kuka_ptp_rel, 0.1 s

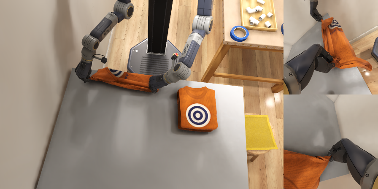R joints -3 16 27 79 -10 -57 4, 528 -358 810, -1 0 -100, 89 -45 -1, 0, tips 14 73 108, 20 46 121, 5 36 119, -13 47 122, -27 49 110. L joints 6 36 -29 53 52 -73 -74, 523 31 808, -1 0 -100, -10 99 0, 1, tips 15 -34 124, 21 -50 126, 3 -50 126, -11 -43 120, -27 -49 109. Torso joints 655. Base. Camera 1032 31 1890, -38 -6 -92, -13 99 -1

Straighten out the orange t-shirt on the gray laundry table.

R: PTP_REL {A1 0.21, A2 1.56, A3 -0.15, A4 -2.06, A5 -0.80, A6 0.62, A7 0.29}
L: PTP_REL {A1 -0.90, A2 1.83, A3 0.44, A4 -3.06, A5 0.78, A6 0.66, A7 -1.04}
L: GRIP(0.0)
